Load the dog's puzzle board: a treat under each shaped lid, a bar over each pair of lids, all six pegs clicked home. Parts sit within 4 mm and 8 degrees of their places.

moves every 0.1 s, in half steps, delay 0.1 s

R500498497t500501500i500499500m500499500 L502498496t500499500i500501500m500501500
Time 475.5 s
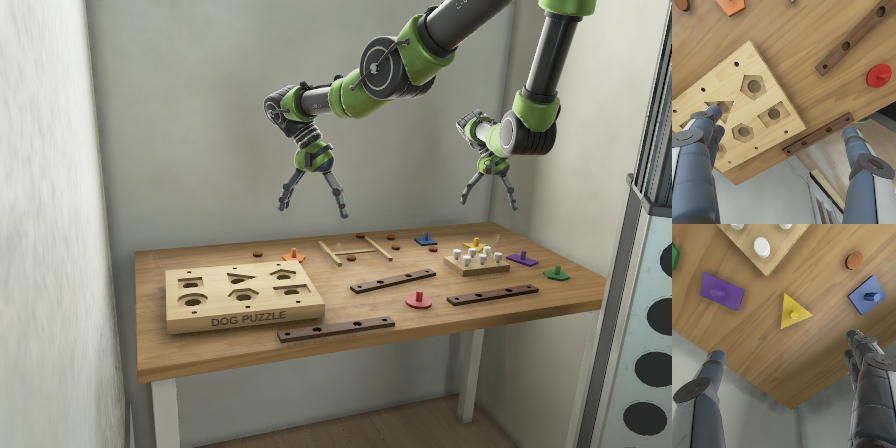C518 R622604635500600500406500535126t500425646i512574647m488574647e615540556 L494585542500600500594500465126t500575645i512426647m488426647e531506484

R494498502503502500500t500509500i500491500m500491500 L499500498504506502500t500491500i500509500m500509500
R480496507508504504500t500512500i500488500m500488500 L494504502512514506500t500488500i500512500m500512500
R459494518518510507500t500511500i500489500m500489500 L487510510520530510500t500489500i500511500m500511500
R434492529526516511500t500510499i500490499m500490499 L481514514529544516500t500489500i500511500m500511500
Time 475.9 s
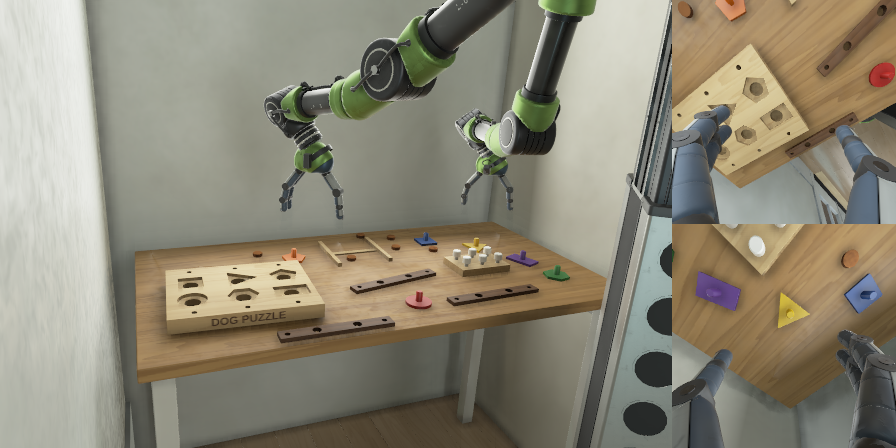C518 R620604636499600502407499536112t500435646i512564647m488564647e615540556 L493586543499600503592503461113t500566646i512436647m488436647e531506484

R404488539534524515500t500511500i500489500m500489500 L478514514533558520500t500489500i500511500m500511500
R376482545541532522500t500511500i500489500m500489500 L480512513535566524500t500489500i500511500m500511500
R355474543545540526500t500512500i500488500m500488500 L484510509532570523500t500489500i500511500m500511500
R343468537545546534500t500511500i500489500m500489500 L491506504528570521500t500489500i500511500m500511500
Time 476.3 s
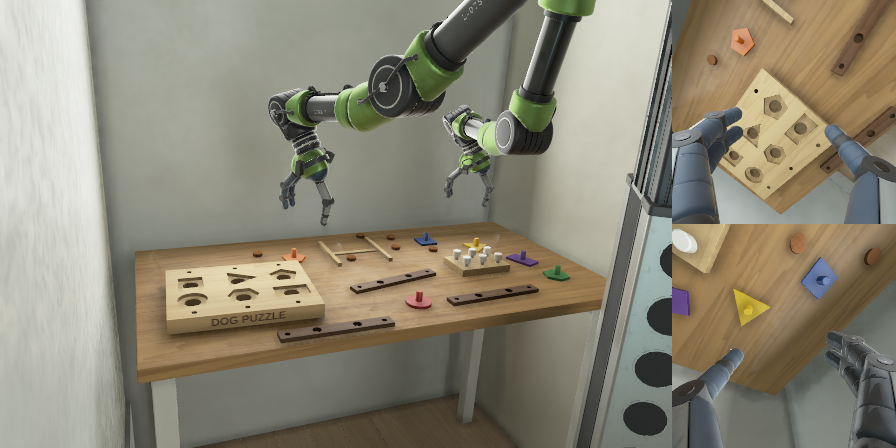C518 R604602644493597522413483547088t500447646i512552647m488552647e613540555 L489588546492597523574521436088t500553646i512448647m488448647e535513480

R336462525540552537500t500511500i500489500m500489500 L494502499523566520500t500489500i500511500m500511500
R336458511536556541500t500512500i500488500m500488500 L498500494517564520500t500489500i500512500m500512500
R334456492528560544500t500512500i500488500m500488500 L502498489516566521500t500489500i500512500m500512500
R335456473519564546500t500512500i500488500m500488500 L506496481512572523500t500488500i500512500m500512500
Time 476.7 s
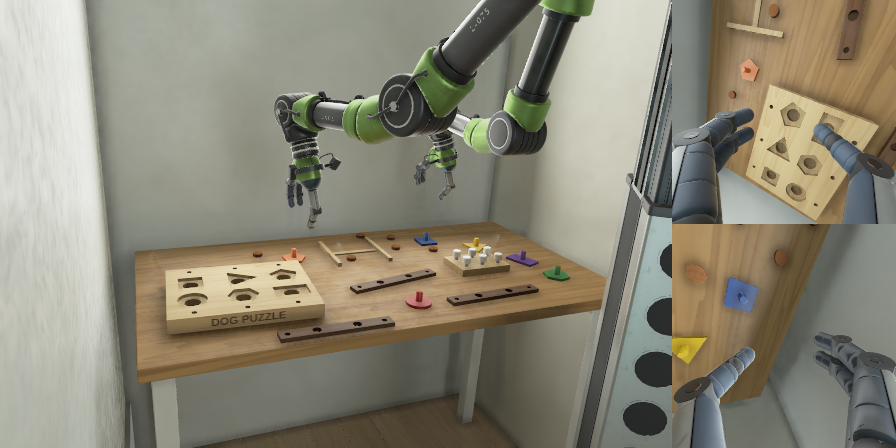C518 R574595649485586549440452564057t500462646i512537647m488537647e607540553 L488589547494592539538539416059t500539646i512463647m488463647e540521473

R337458452510566547500t500505500i500497500m500497500 L510494473510578523500t500488500i500512500m500512500
R342462433500568547500t500509498i500493499m500493499 L511492464504582525500t500495499i500504499m500504499
R352466413491568544500t500504500i500496500m500496500 L512492456498582524500t500486496i500512497m500512497
R362472396481568542500t500508498i500494499m500494499 L515492446494582525500t500495499i500504499m500504499
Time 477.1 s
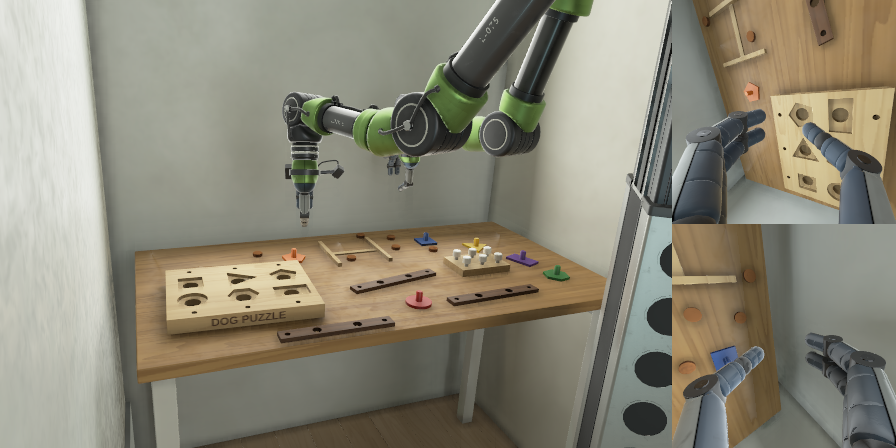C518 R551590642484580558475440576042t500471645i512530647m488530647e604540552 L489588543500590544499544410040t500529646i512472647m488472647e544526468

R375476379473566538500t500516495i500487497m500487497 L515490436488582524500t500488497i500509498m500509498
R385480366467562532500t500504499i500496499m500496499 L513488428482582523500t500502501i500498501m500498501
R399482356460558527500t500509498i500492498m500492498 L512484419477580522500t500505501
R410484350456554521500t500491503i500505502m500505502 L508482411472578523500
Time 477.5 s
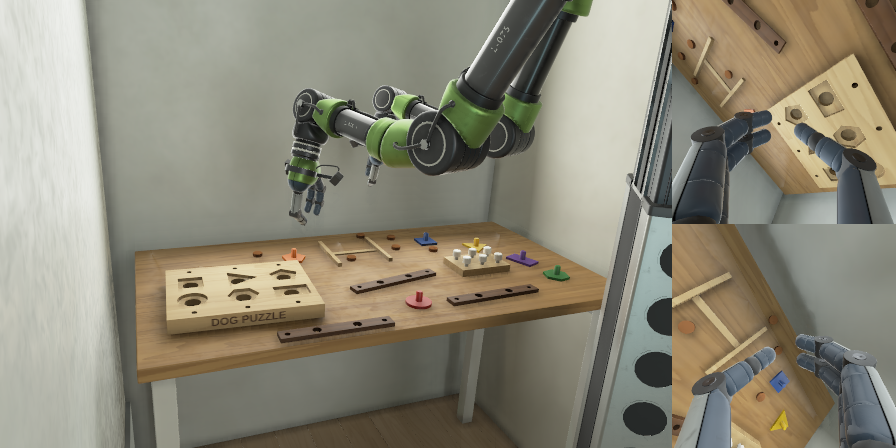C518 R530586623489585552517450585023t500481643i512521645m488521645e600540548 L491587533507593536453535419026t500521644i512478645m488478645e550532461

R423484343451550514500 L505478404468576524500t500504501
R433482340449546508500 L502472399462572523500
R443480338448542504500 L501472404463564520500
R453478338447538500500 L500474420468550517500
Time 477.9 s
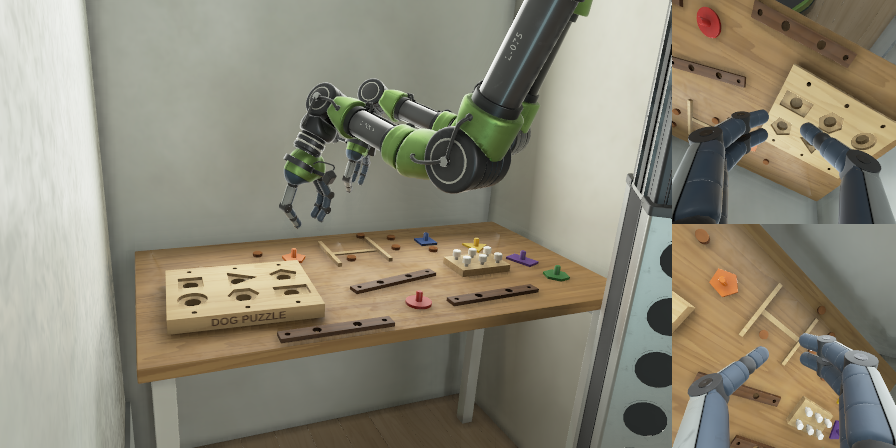C518 R518584598494595531545475586034t500474645i512525647m488525647e598541545 L492583517506598516420514442034t500527645i512475646m488475646e557537453

R464478355453532498500 L500480440474536512500
R476480381461524494500 L500484457482524509500
R484484412471516494500 L501490474488514504500
R490488440479510496500 L502494486
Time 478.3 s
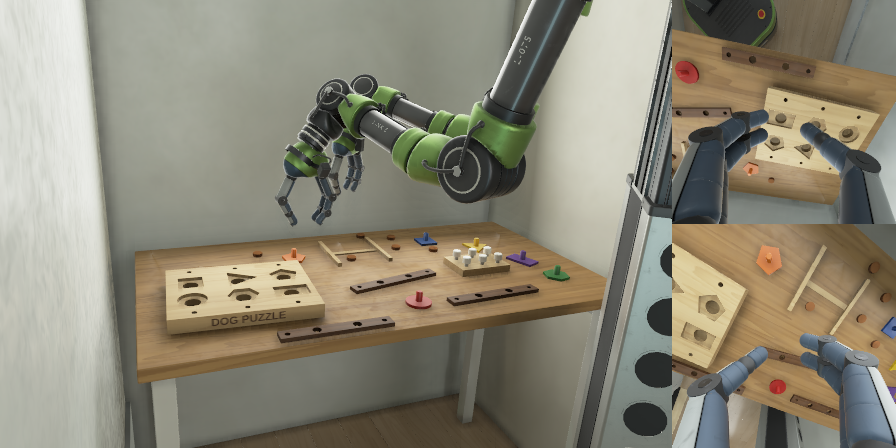C518 R512581575499600507559495581035t500473645i512525647m488525647e596541542 L491580507501600501409501458034t500527645i512475646m488475646e561539448

R495492464
R498496481494504499500
hold
hold
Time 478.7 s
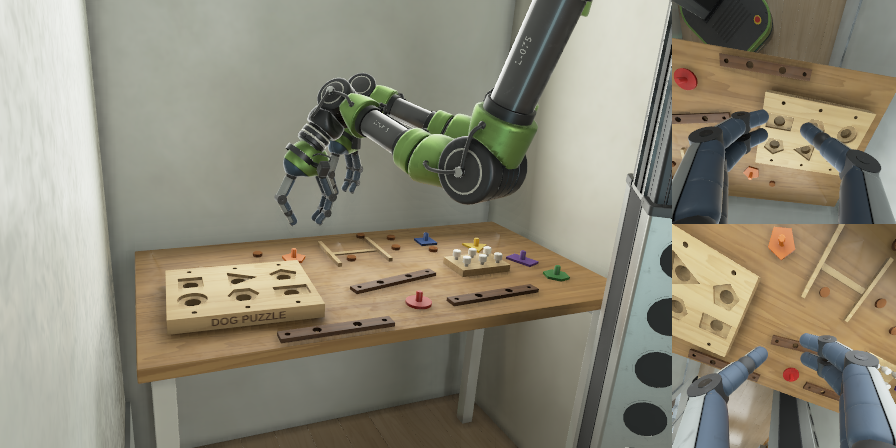C518 R511580569501600500562499578035t500473645i512525647m488525647e595541542 L491580506501600500408500460034t500527645i512475646m488475646e561540448

hold
hold
hold
L500498497
R503496498 L502498496
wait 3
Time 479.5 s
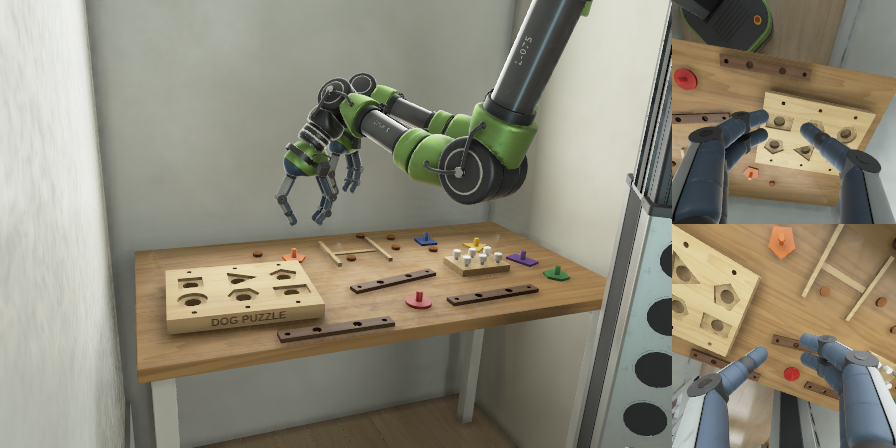C518 R511580569500600500562499578035t500473645i512525647m488525647e596541542 L492580506501600500408500460034t500527645i512475646m488475646e561540448

hold
B501501497
B503502490
B506504479
B510507469
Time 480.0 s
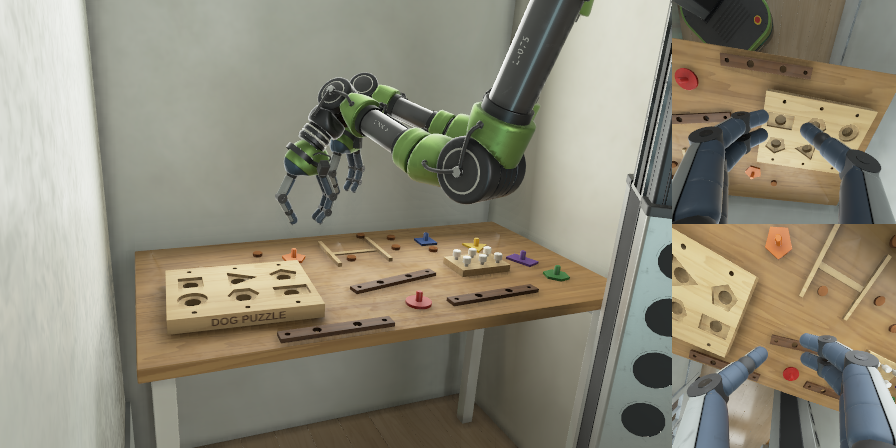C518 R512580571500600500564499577035t500473645i512525647m488525647e596541542 L492580508501600500408500462034t500527645i512475646m488475646e561540448

B513509459
B516511450
B518513442
B520514435
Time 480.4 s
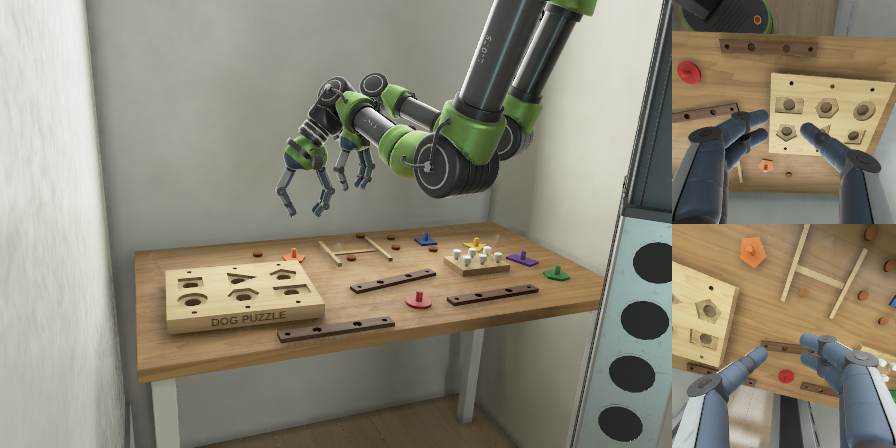C518 R519580582501600500573499568035t500473645i512525647m488525647e598541542 L490580523501600500403500474034t500527645i512475646m488475646e552540454

B522514430
B524515425
B525516421
B526517420
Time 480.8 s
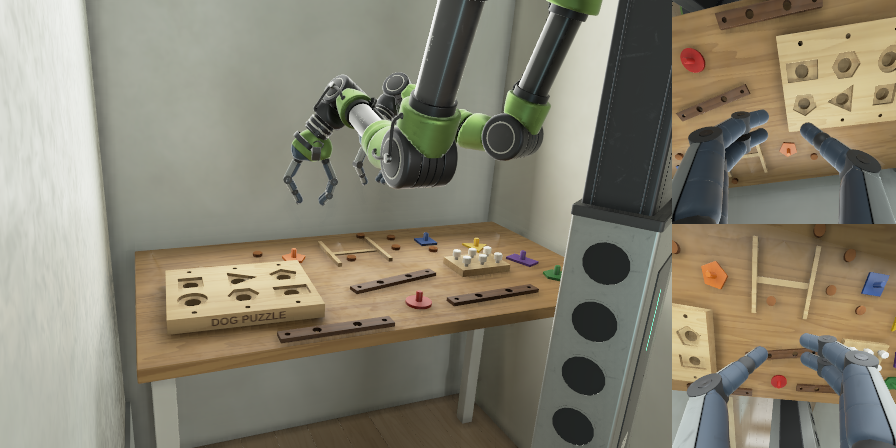C518 R534580599501600500586499551035t500473645i512525647m488525647e602541543 L493580547500600499400500496034t500527645i512475646m488475646e539540465

B526517420
B525516421
B524516423
B523515427
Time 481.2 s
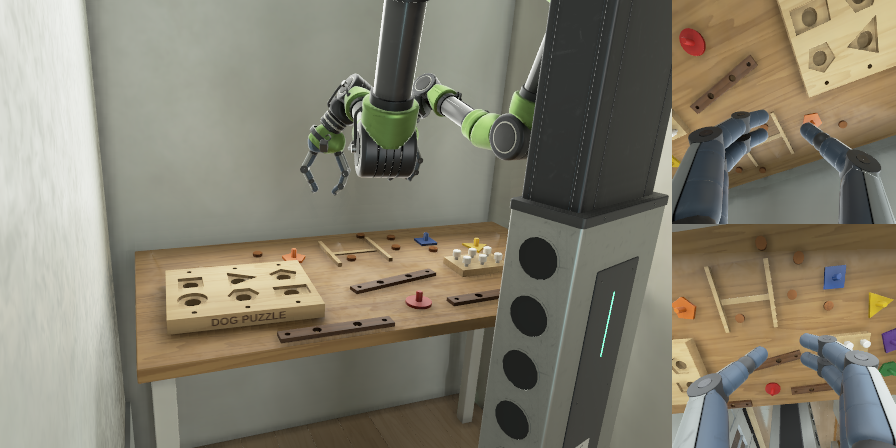C518 R553580613501600500596499529035t500473645i512525647m488525647e607541542 L502580572500600499402501519034t500527645i512475646m488475646e527540482

B521514432
B519513439
B517511446
B514509455
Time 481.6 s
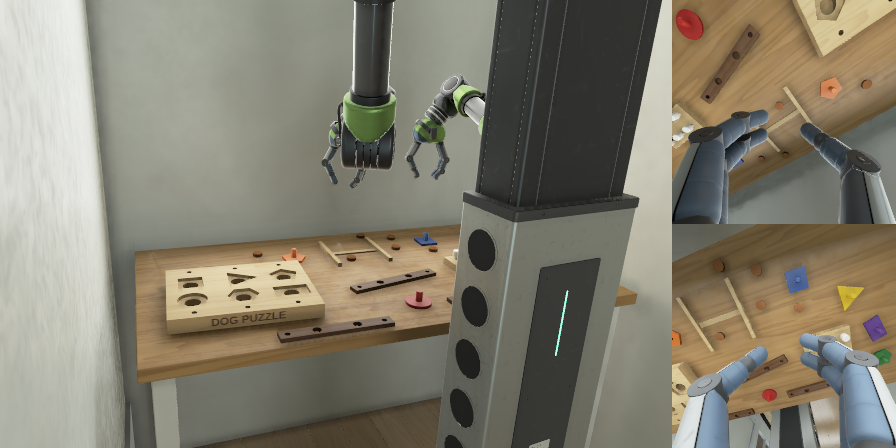C518 R572580621500600500600500509035t500473645i512525647m488525647e611541540 L514580591500600499408500538034t500527645i512475646m488475646e521540498

B511508464
B508506474
B505504485
hold
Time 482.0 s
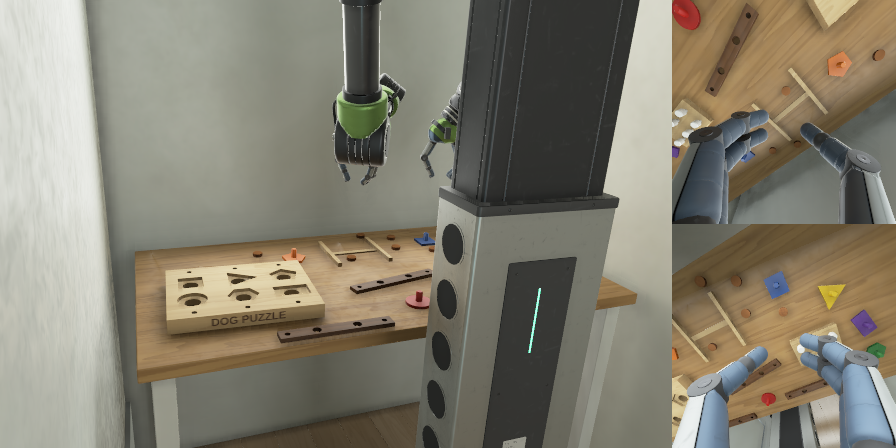C518 R582580623500600500600500499035t500473645i512525647m488525647e613541539 L521580599500600499412500547034t500527645i512475646m488475646e518540508

hold
hold
hold
hold
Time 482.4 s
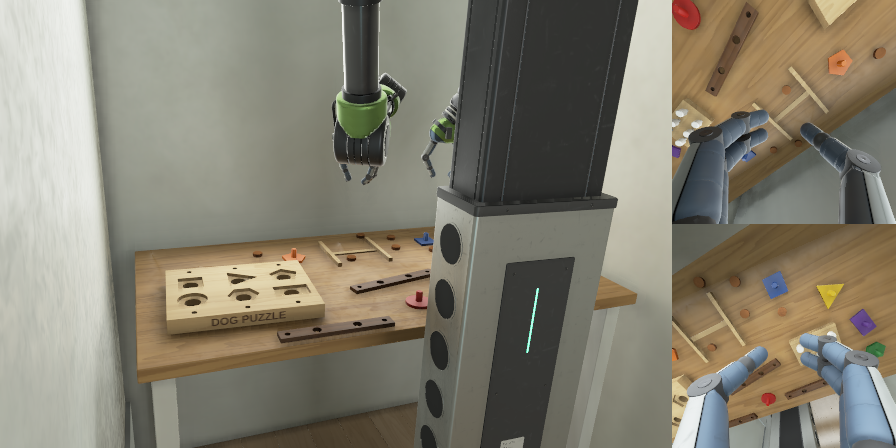C518 R583580623500600500600500499035t500473645i512525647m488525647e613541539 L521580599500600499412500548034t500527645i512475646m488475646e518540508

hold
R499502498 L499502498
R500510497e500512503 L499512496e501512502
R499524496e500526503 L499524496e501526502
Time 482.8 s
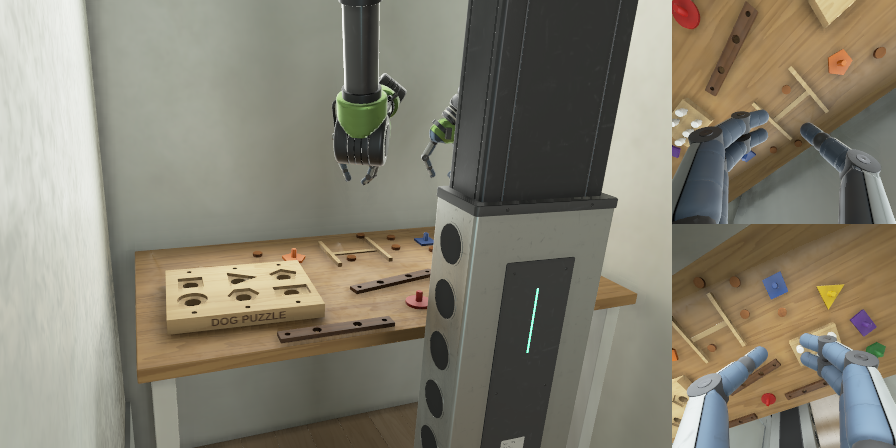C518 R582580623501600500600499499035t500473645i512525647m488525647e613541539 L521580600500600499412500547034t500527645i512475646m488475646e518540508

R499538496e500542503 L499538496e500542503
R499550498e500550503 L499550498e500550503
R499562498e500554500 L500562500e501554502
R499564498e500554500 L500566500e500554500
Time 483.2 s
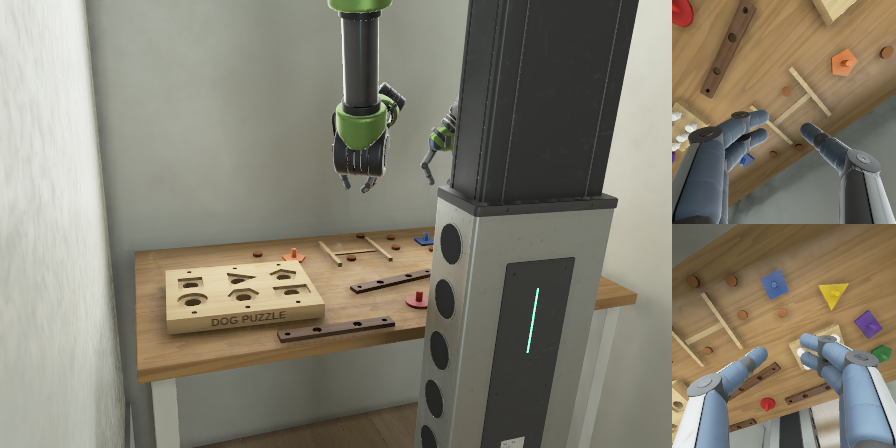C518 R583587623501600500600499499035t500473645i512525647m488525647e613546539 L521587599500600499412500548034t500527645i512475646m488475646e518545508

R500560497e500554500 L500562497e500554500
R500556497e500554503 L499556496e500554500
R500554497e500554503 L499554496e501554502
R500552497e500554503 L500552497e500554503
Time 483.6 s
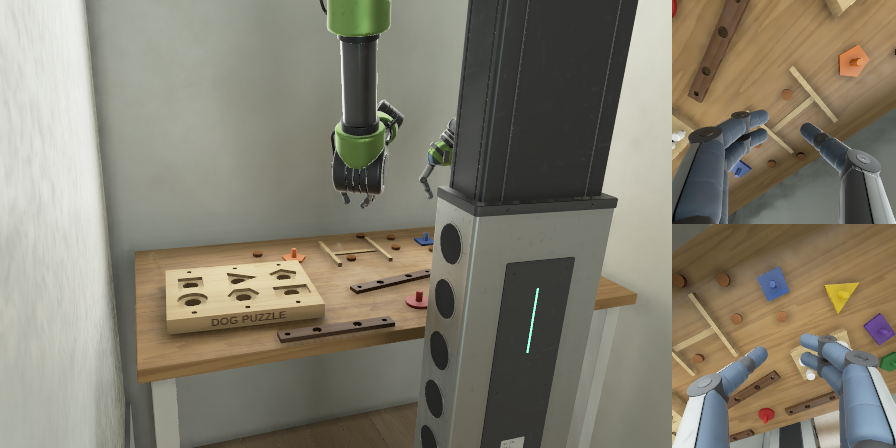C518 R583597623501600500600499499035t500473645i512525647m488525647e613555539 L521597599500600499412500548034t500527645i512475646m488475646e518554508

R499554498e500554503 L499554498e500554503
R499552498e500554503 L499552498e500554503
R499552498e500554503 L499552498e500554503
R500552497e500554503 L500552497e500554503
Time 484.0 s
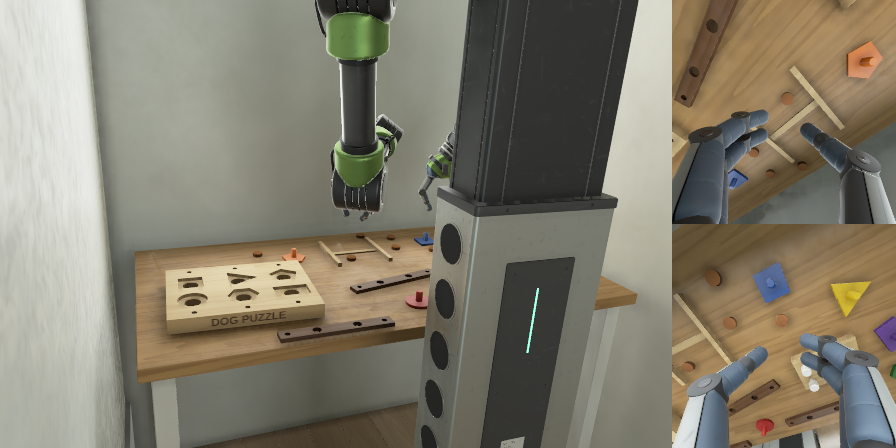C518 R583606623501600500600499499035t500473645i512525647m488525647e613564539 L521606599500600499412500548034t500527645i512475646m488475646e518563508

R500552497e500554503 L500554497e500554503
R500552497e500554503 L500552497e500554503
R499552498e500554503 L499552498e500554503
R499554498e500554503 L499554498e500554503
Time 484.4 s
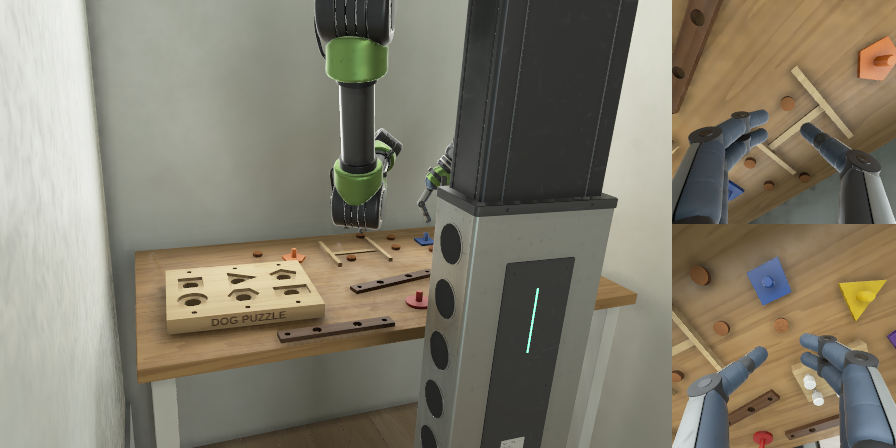C518 R583616623501600500600499499035t500473645i512525647m488525647e613575539 L521616599500600499412500548034t500527645i512475646m488475646e518574508

R499552498e500554503 L499552498e500554503
R499552498e500554503 L500554497e500554503
R500548497e500554503 L500548497e500554503
R500542497e500554503 L500542497e501554504
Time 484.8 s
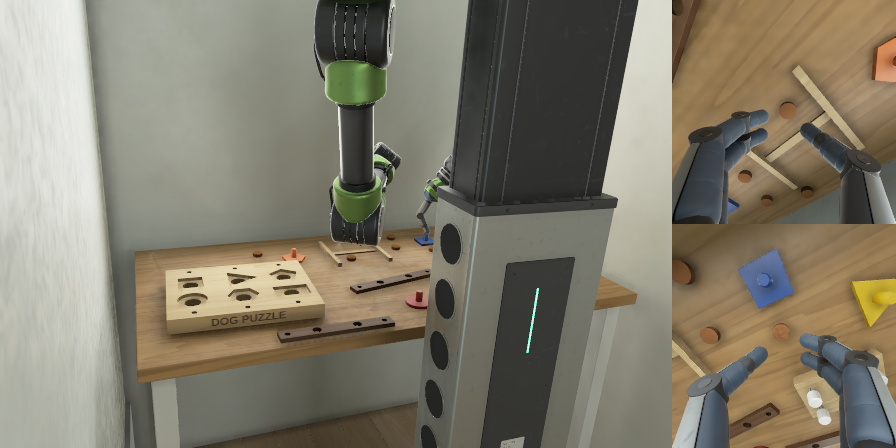C518 R582623623501600500600499499035t500473645i512525647m488525647e613582539 L521624599500600499412500547034t500527645i512475646m488475646e518581508

R500530497e498542504 L499530498e501542504
L499516498
hold
hold
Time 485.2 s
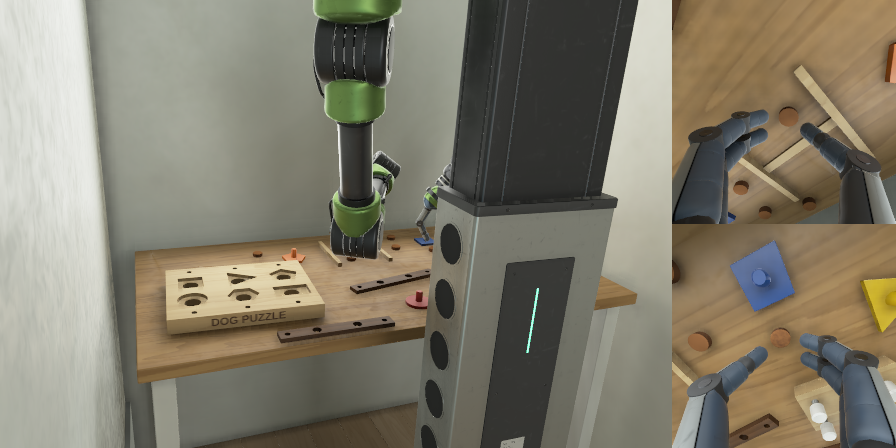C518 R583628623501600500600499499035t500473645i512525647m488525647e613589539 L521628599500600499412500547034t500527645i512475646m488475646e518588508

hold
L499502498
R499500498 L494506502500498500500
L491512504
L491524504503498500500
L492536503
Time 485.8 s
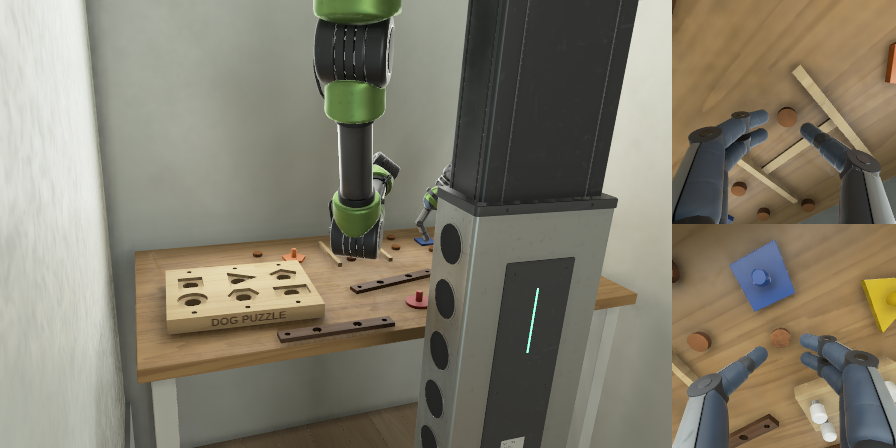C518 R583628623501600500600499499035t500473645i512525647m488525647e613589539 L520629600500600499412500547034t500527645i512475646m488475646e518588509

L496536501
L497530500
L499520498
L500514497
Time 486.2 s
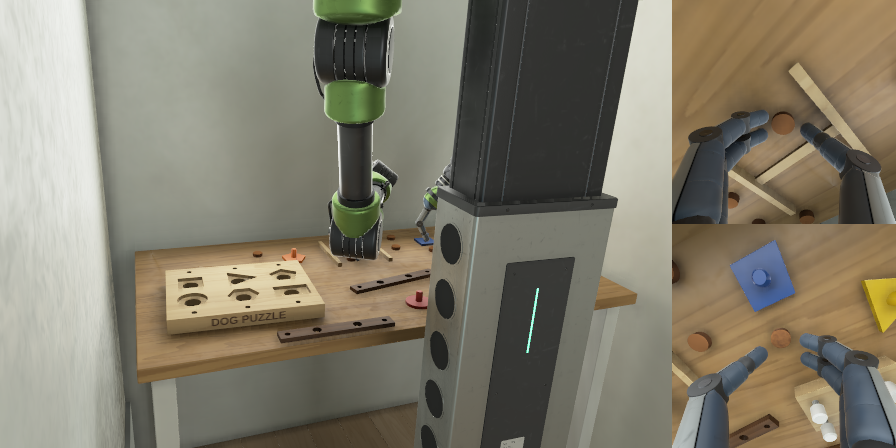C518 R583628623501600500600499499035t500473645i512525647m488525647e613589539 L520635601500600500412500547034t500527645i512475646m488475646e518589508

hold
hold
Lt500500501i500499501m500499501
hold
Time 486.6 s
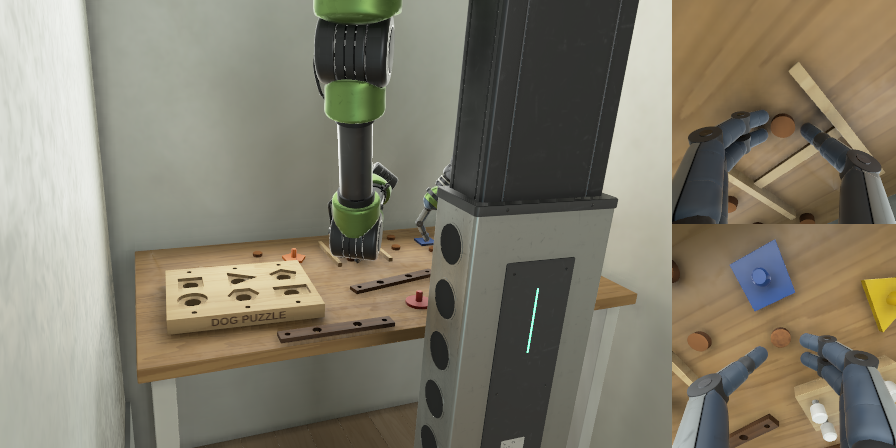C518 R583628623501600500600499499035t500473645i512525647m488525647e613589539 L520636601500600501411499547034t500527645i512475646m488475646e518589508

hold
Lt500499501m500500501
R497498500 L500504497t500495500i500504500m500504500
R494498505500498500500 L500502497m500505500
R490498507 L500502497t500494500i500505500
R492498506501496502500 Lt500494500i500505500m500505500
R494500502 Lt500494500i500504500m500505500
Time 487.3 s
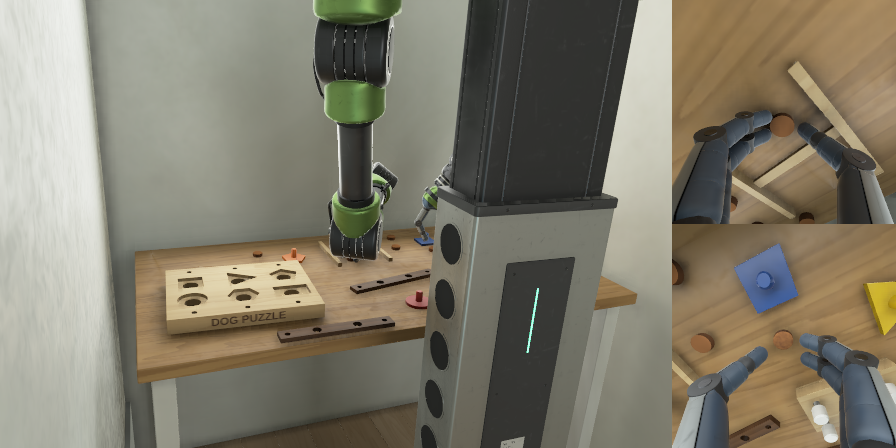C518 R582628624501600500600499500035t500473645i512525647m488525647e613589540 L519635601499600501411499547027t500523646i512479646m488479647e518589508

Lt500494499i500505500m500505500
R499500498500500500500 Lt500494499i500505500m500505500
Lt500499500i500499500m500505500
R499498498 L500496497t500496499i500502499m500502499
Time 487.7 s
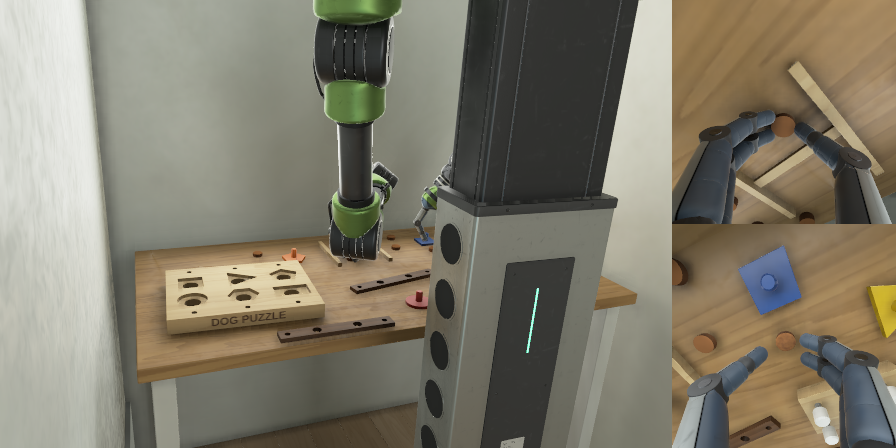C518 R581628624500600500600500501035t500473645i512525647m488525647e613589541 L520635601500600501412499547020t500520646i512482647m488483647e518589508

L499490496t500493497i500504498m500504498
L496476495t500489496i500507497m500506497
L494460492500498500500i500507498
L481444482500494500500t500491497
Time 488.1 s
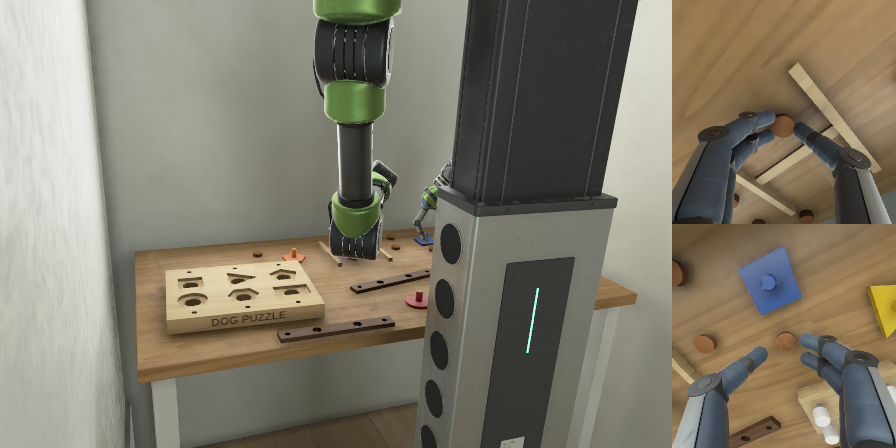C518 R581628624500600500600500501035t500473645i512525647m488525647e613589541 L519633600500600500411500547018t500518645i512482646m488484647e518589508

L461432464500488500500
L438430447500482500500
L417436430500478500500
L404448419500476500500
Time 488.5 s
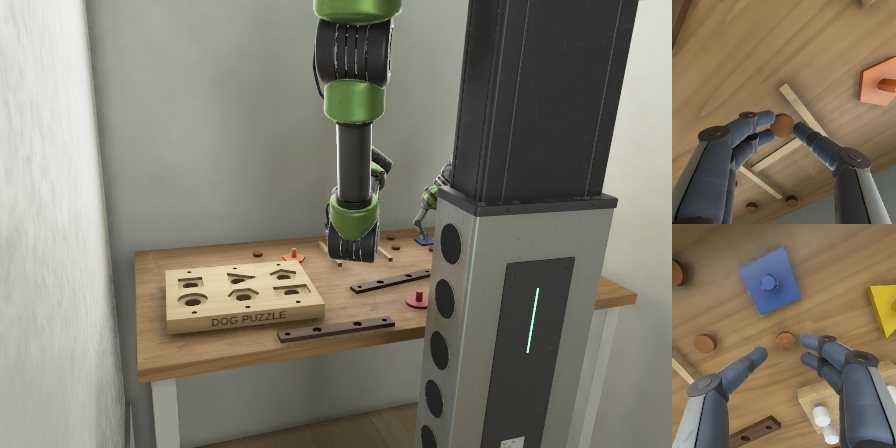C518 R581628624500600500600500501035t500473645i512525647m488525647e613589541 L513623595500600501408500540018t500518645i512482646m488484646e516589506

L398462411498474501500
L394472409498472501500
L393478408498470501500
L392484406498470501500
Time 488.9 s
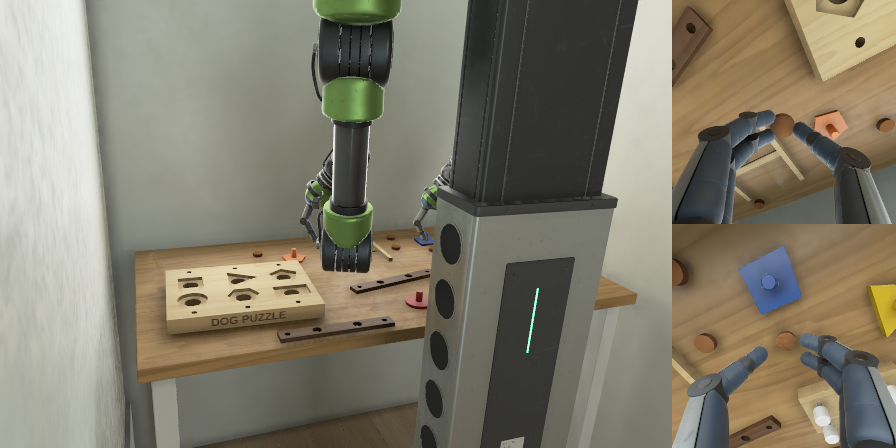C518 R581628624500600500600500501035t500473645i512525647m488525647e613589541 L494616579500600501403500524018t500518645i512482646m488484646e512592494

L392488406498472501500
R502500499 L392492406498472501500
L392496406498472501500
L392498406498470501500
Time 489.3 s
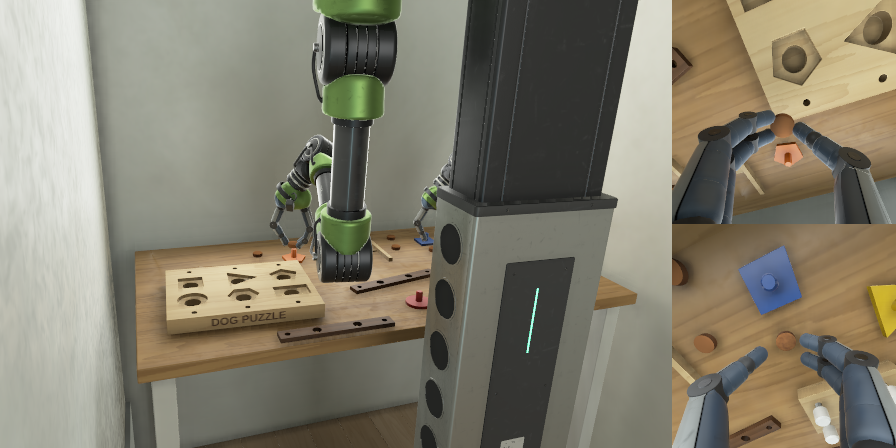C518 R581628624500600500600500501035t500473645i512525647m488525647e613589541 L478615566500600500401500510018t500518645i512482646m488484646e511593487

L392500406498470501500
L393504408498470501500
L397508412501472502500
L414514425500476503500
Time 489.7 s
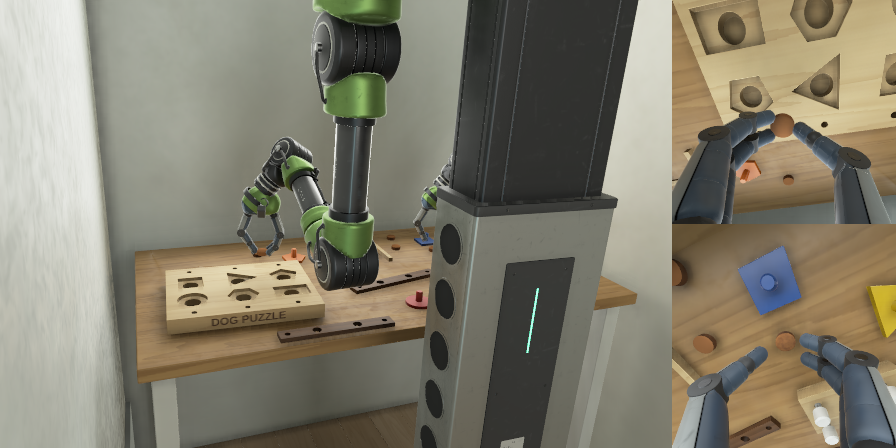C518 R581628624500600500600500501035t500473645i512525647m488525647e613589541 L461615551501600500400501494018t500518645i512482646m488484646e512593481

L434518442500482503500
L460522463
R502498499 L478522481
L492518493
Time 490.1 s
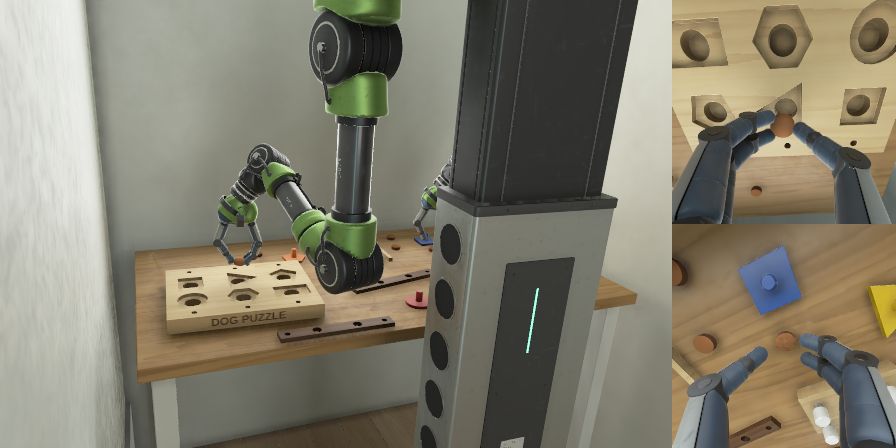C518 R581628624500600500600500501035t500473645i512525647m488525647e613589541 L450618542500600500401500484018t500518645i512482647m488484646e513593479

L499512498
hold
hold
hold
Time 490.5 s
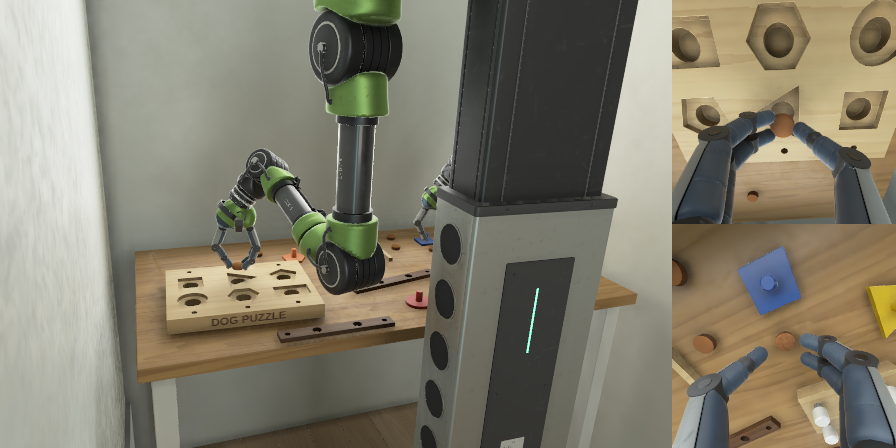C518 R581628624500600500600500501035t500473645i512525647m488525647e613589541 L450620542500600500401500484018t500518645i512482647m488484646e514593478

hold
R500504497 L500502497
R502510496 L500508500502498499500
R502520493 L500516500
R502528496 L500522500
R502530496 L500526497500500500500
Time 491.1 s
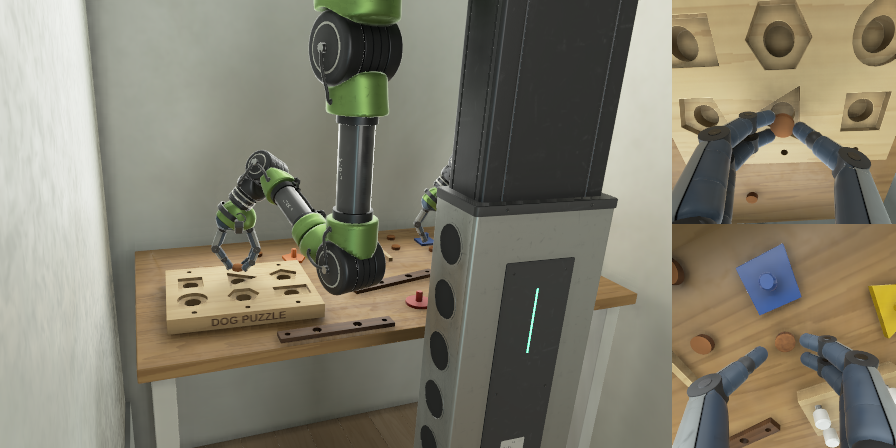C518 R581630624500600500600500501035t500473645i512525647m488525647e613589540 L450621542500600500401500483018t500518645i512482647m488484646e514593478

R500526497 L500524497
R500520497 L500520497
R500512500 L502514499
R502508499
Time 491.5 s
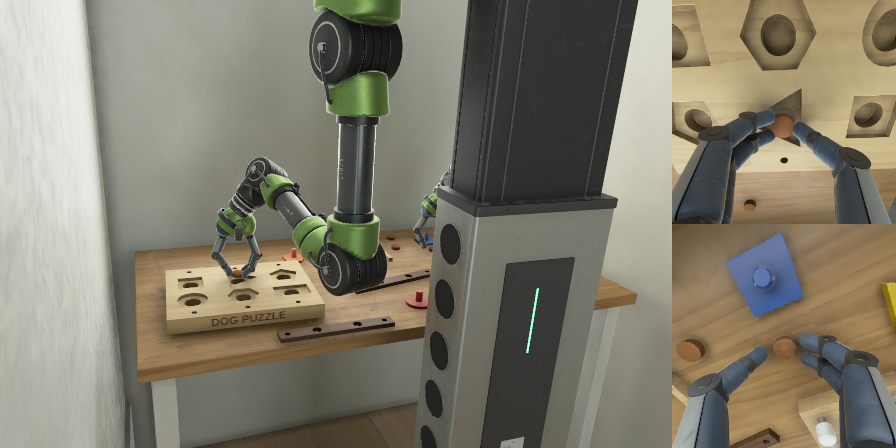C518 R581634624500600500600500501035t500473645i512525647m488525647e613589539 L450625542500600500401500483018t500518645i512482647m488484646e515593477

L502504499
hold
hold
L500500497
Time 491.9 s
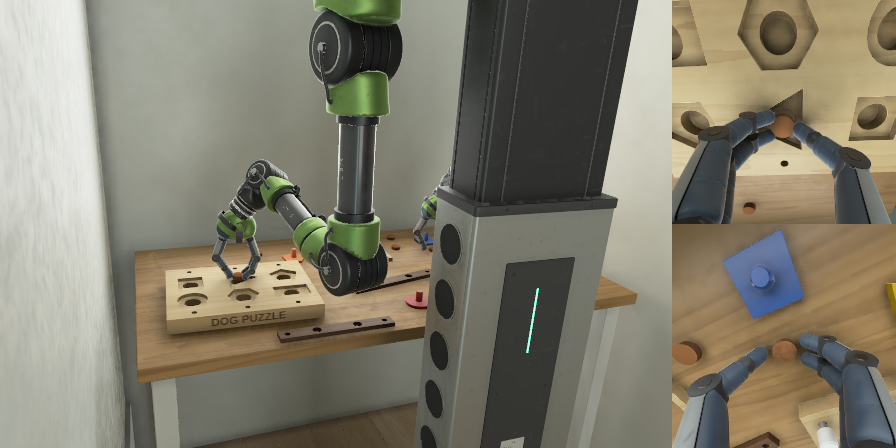C518 R581635624500600500600500501035t500473645i512525647m488525647e613589539 L450627542500600500401500483018t500518645i512482647m488484646e515593476

hold
Rt500504500i500495500m500495500 Lt500494498i500505499m500505499
R500500497 Lt500498500i500501500m500501500
Rt500504500i500495500m500495500 L502496499t500501500i500499500m500499500
Rt500504500i500495500m500495500 L502490499t500502500i500498500m500498500
Rt500504500i500495500m500495500 L500482497t500504500i500496500m500497500
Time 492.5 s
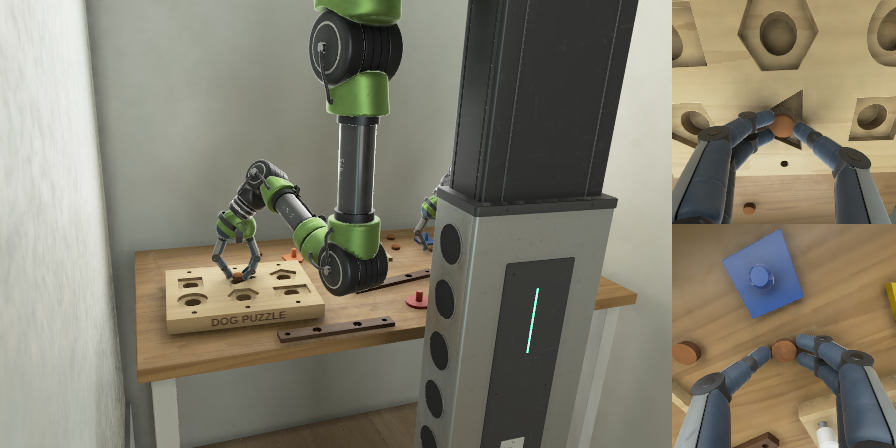C518 R582636624500600500600500501027t500477645i512521647m488521647e613589539 L450626542500600500401500483020t500519646i512481647m488482647e515593476

Rt500504500i500495500m500495500 L499472498t500504500i500496500m500496500
R499500498t500504500i500495500m500495500 L496462495m500496500
Rt500499500i500499500m500495500 L492446486500504500500t500502500m500496500
R499500498t500502499i500497499m500498499 L484436469500508500500
